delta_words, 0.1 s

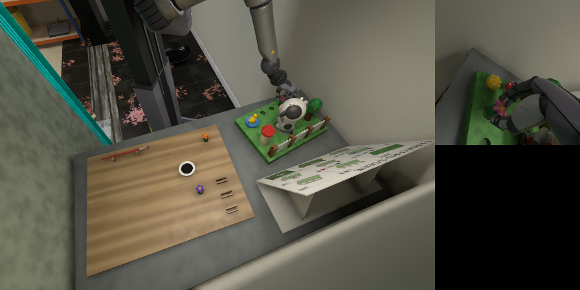R 296 633 647, 1 100 2, 100 -1 -8, 24, tips 13 19 105, 20 56 106, 5 56 105, -8 36 47. Base. Camera 702, 1 84 54, 100 -1 0

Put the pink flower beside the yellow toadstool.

R left 1 down 12 near 1 close 14t501513497i499491498m500495498r500499501 B500500500
